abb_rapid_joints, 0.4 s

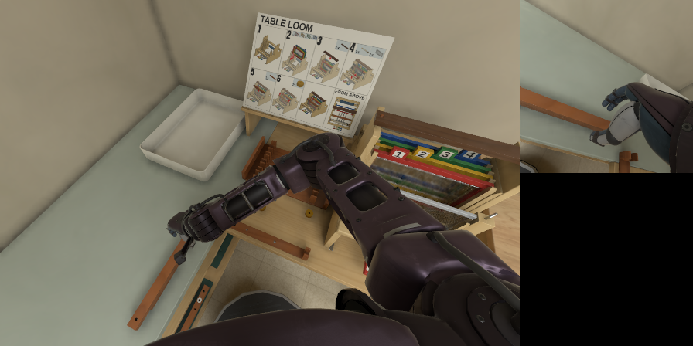R joints 67 7 -115 103 22 -50 84, 348 161 880, -13 12 -98, 72 70 0, 47, tips 13 9 105, 20 68 106, 6 69 105, -8 34 55, -18 33 50. Torso joints 777. Base. Head -10 56. Camera 122 -14 1486, 55 -10 -83, -17 -99 0
MoveAbsJ [66.6,7.3,-114.7,102.5,22.5,-49.7,84.4], vmax, fine, tool0;
g_MoveTo 46.6;
Set_thumb [12.8,9.4,104.7];
Set_index [19.7,68.4,105.5];
Set_middle [5.6,68.8,105.4];
Set_ring [-8.3,34.1,55.3];
Set_little [-17.8,32.8,49.9];
Set_torso [777.2];
Set_base [0.0,0.0,0.0];
Set_head [-9.9,55.9];

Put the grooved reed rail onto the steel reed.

g_MoveTo 47.2;
Set_thumb [12.9,9.2,104.8];
Set_index [20.1,68.1,105.5];
Set_ring [-8.3,34.1,54.5];
Set_little [-17.6,32.8,49.9];
Set_base [-0.3,0.0,10.2];
